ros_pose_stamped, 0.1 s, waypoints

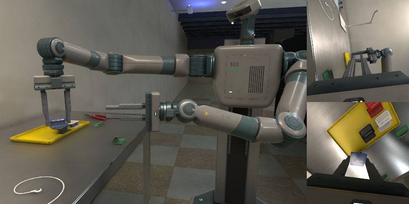R 598 -678 78, 0 1 -100, -76 65 1, 59. L 595 -468 123, 33 -94 0, 0 0 100, 19. Camera 1214 -126 274, -94 -29 -17, -29 96 0
right_pose: {position: {x: 0.5976, y: -0.6783, z: 0.0779}, orientation: {x: -0.419, y: 0.908, z: 0.006, w: 0.003}}
right_gripper: {position: 0.0589}
left_pose: {position: {x: 0.5953, y: -0.4675, z: 0.1234}, orientation: {x: 0.696, y: 0.120, z: 0.117, w: 0.698}}
left_gripper: {position: 0.0195}

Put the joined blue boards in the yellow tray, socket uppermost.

right_pose: {position: {x: 0.5927, y: -0.7237, z: 0.0629}, orientation: {x: -0.678, y: 0.735, z: 0.006, w: 0.004}}
right_gripper: {position: 0.0499}
left_pose: {position: {x: 0.5953, y: -0.4678, z: 0.1232}, orientation: {x: 0.697, y: 0.117, z: 0.117, w: 0.698}}
